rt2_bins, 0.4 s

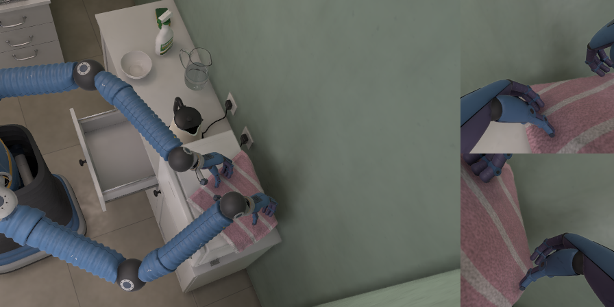R 853 -675 1183, 17 -40 -90, 95 31 5, 42, tips 15 13 144, 23 70 142, 6 70 142, -10 71 137. L 794 -486 1161, 23 -45 -86, -95 -31 -9, 42, tips 15 -13 144, 23 -70 142, 6 -70 142, -10 -70 137. Camera 308 -900 2775, 32 28 -91, 88 -44 17

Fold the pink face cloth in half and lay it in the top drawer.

0 128 128 128 128 129 128 163 128 128 128 128 128 128 128 128 128 128 128 128 128 128 128 128 128 128 163 128 128 128 128 128 128 128 128 128 128 128 128
